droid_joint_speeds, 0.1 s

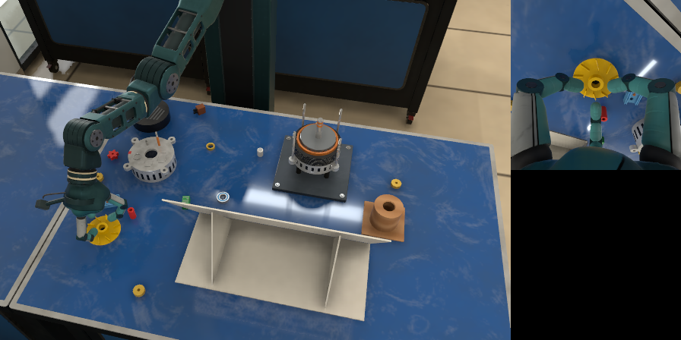R joints 13 63 45 10 -68 165, 716 -125 32, 0 0 -100, -100 -4 0, 40, tips 0 -29 137, 24 14 136, -25 14 137. Torso joints 510. Base. Camera 1214 387 981, -61 -16 -78, -24 97 -1

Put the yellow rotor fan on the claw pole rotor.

[0.00, -0.03, -0.15, 0.02, 0.18, -0.04, 0.73, 0.000, 0.000, 0.000, 0.000, 0.000, 0.000, 0.000, 0.000, 0.000, 0.000, 0.000, 0.000, 0.00]
